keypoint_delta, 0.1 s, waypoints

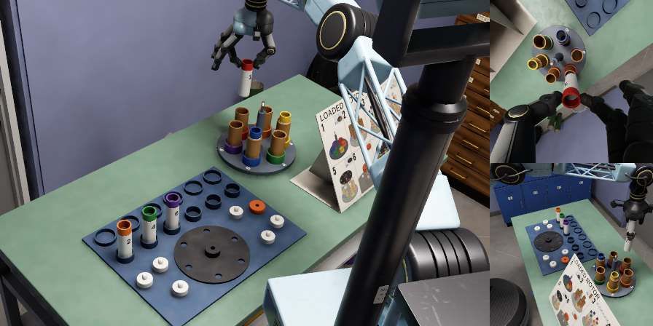R 96 847 1540, -1 100 6, -100 -1 -4, 27, tips 0 -27 176, 30 94 176, 0 24 178, -30 95 176. Camera 2007, 6 62 78, 99 -10 0

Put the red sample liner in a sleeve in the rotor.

R501539514490499499520500501t500512496i500500500m500481493r500500500
